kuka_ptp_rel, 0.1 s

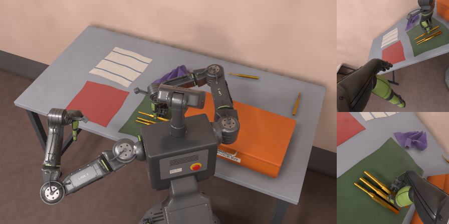R joints 95 12 -101 102 78 -88 122, 417 17 44, -29 18 -94, 80 -50 -34, 11, tips 15 34 124, 20 61 125, 5 59 125, -12 57 122, -27 58 109. L joints 121 111 -80 129 106 -89 2, 271 402 231, 0 0 -100, -94 35 0, 96, tips 15 12 123, 21 -106 124, 4 -106 125, -13 -107 122, -28 -104 102. Torso joints 338. Base. Camera -917 248 1562, 66 -15 -74, -24 -97 -2

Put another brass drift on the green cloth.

R: PTP_REL {A1 -0.31, A2 -0.08, A3 -0.25, A4 0.09, A5 -0.43, A6 0.33, A7 -0.35}
R: GRIP(0.0)
